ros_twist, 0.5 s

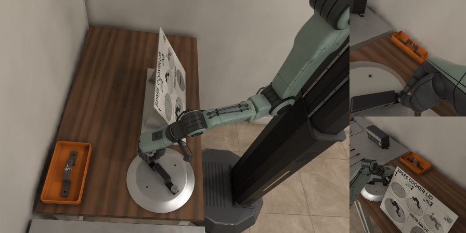R 486 161 925, 1 1 -100, 100 5 1, 0, tips 19 43 149, 22 69 150, 8 52 90, -13 48 80. Base. Camera 499 588 1862, -9 -55 -83, -99 -3 13

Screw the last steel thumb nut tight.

twist: {linear: {x: 0.000, y: 0.000, z: 0.000}, angular: {x: 0.00, y: -0.01, z: -1.13}}
gripper: {position: 0.000}
thumb: {thumb_x: 0.000, thumb_y: 0.000, thumb_z: 0.000}
index: {index_x: 0.000, index_y: 0.000, index_z: 0.000}
middle: {middle_x: 0.000, middle_y: 0.000, middle_z: 0.000}
ring: {ring_x: 0.000, ring_y: 0.000, ring_z: 0.000}
cmd_vel: {linear: {x: 0.000, y: 0.000}, angular: {z: 0.000}}
